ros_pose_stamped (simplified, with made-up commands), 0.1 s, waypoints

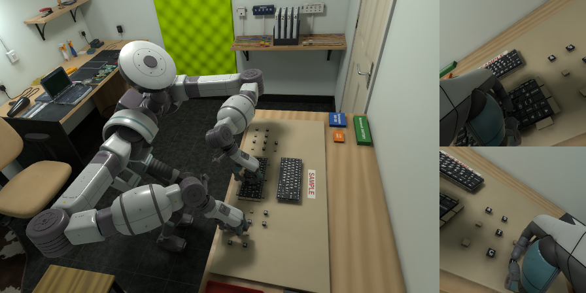R 592 -470 21, 0 0 -100, 99 -13 0, 0, tips 24 43 133, 27 72 136, 9 54 81. L 611 -224 28, -7 -1 -100, -100 -6 7, 5, tips 24 -40 133, 26 -77 135, 9 -54 93. Camera 780 -1047 964, -24 72 -65, 97 21 -11
right_pose: {position: {x: 0.5924, y: -0.4703, z: 0.0210}, orientation: {x: 0.752, y: 0.659, z: 0.000, w: 0.000}}
right_gripper: {position: 0.0000}
right_thumb: {thumb_x: 0.0242, thumb_y: 0.0430, thumb_z: 0.1335}
right_index: {index_x: 0.0271, index_y: 0.0722, index_z: 0.1358}
right_middle: {middle_x: 0.0088, middle_y: 0.0541, middle_z: 0.0806}
left_pose: {position: {x: 0.6111, y: -0.2244, z: 0.0275}, orientation: {x: 0.728, y: -0.685, z: -0.021, w: 0.025}}
left_gripper: {position: 0.0047}
left_thumb: {thumb_x: 0.0238, thumb_y: -0.0403, thumb_z: 0.1334}
left_index: {index_x: 0.0264, index_y: -0.0767, index_z: 0.1351}
left_middle: {middle_x: 0.0088, middle_y: -0.0541, middle_z: 0.0925}

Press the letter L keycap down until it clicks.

right_pose: {position: {x: 0.5925, y: -0.4703, z: 0.0210}, orientation: {x: 0.749, y: 0.663, z: 0.000, w: 0.000}}
right_thumb: {thumb_x: 0.0247, thumb_y: 0.0480, thumb_z: 0.1315}
right_index: {index_x: 0.0279, index_y: 0.0674, index_z: 0.1336}
right_middle: {middle_x: 0.0088, middle_y: 0.0541, middle_z: 0.0798}
left_pose: {position: {x: 0.6116, y: -0.2239, z: 0.0119}, orientation: {x: 0.728, y: -0.685, z: -0.021, w: 0.024}}
left_gripper: {position: 0.0051}
left_thumb: {thumb_x: 0.0242, thumb_y: -0.0404, thumb_z: 0.1334}
left_index: {index_x: 0.0259, index_y: -0.0769, index_z: 0.1359}
left_middle: {middle_x: 0.0088, middle_y: -0.0540, middle_z: 0.0923}
